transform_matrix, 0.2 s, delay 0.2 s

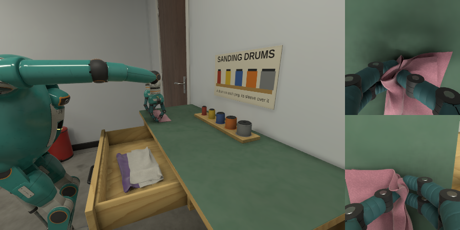R 645 -113 879, 2 -1 -100, -100 0 -2, 0, tips 0 -9 145, 12 8 147, -12 7 146. L 661 116 879, 2 2 -100, 100 1 2, 0, tips 0 1 144, 12 -13 148, -12 -20 145. Base. Camera 436 -991 1160, 31 91 -28, 94 -33 -5
right matrix: 0.001 -1.000 0.018 0.645 -1.000 -0.001 -0.008 -0.113 0.008 -0.018 -1.000 0.879; gripper: 0.000; thumb: 0.000 -0.009 0.145; index: 0.012 0.008 0.147; middle: -0.012 0.007 0.146
left matrix: -0.010 1.000 0.022 0.661 1.000 0.010 0.015 0.116 0.015 0.022 -1.000 0.879; gripper: 0.000; thumb: 0.000 0.001 0.144; index: 0.012 -0.013 0.148; middle: -0.012 -0.020 0.145
base: 0.000 0.000 0.000

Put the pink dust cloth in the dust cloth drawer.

right matrix: 0.002 -1.000 0.017 0.645 -1.000 -0.002 -0.008 -0.113 0.008 -0.017 -1.000 0.883; thumb: 0.000 0.007 0.138; index: 0.012 -0.007 0.141; middle: -0.012 -0.005 0.141
left matrix: -0.009 1.000 0.024 0.661 1.000 0.009 0.015 0.117 0.014 0.024 -1.000 0.883; thumb: 0.000 -0.011 0.137; index: 0.012 0.005 0.140; middle: -0.012 -0.016 0.144
